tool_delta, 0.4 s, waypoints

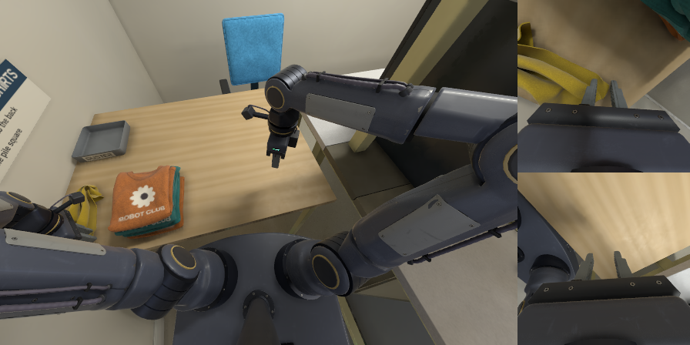R 56 422 315, 0 100 0, 26 0 97, 38. L -541 571 120, -1 100 0, 73 1 -69, 24. Base. Head -5 58. Camera 585, 0 85 53, 100 0 0

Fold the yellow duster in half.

R500500500 L500494502499501500490 B500500500
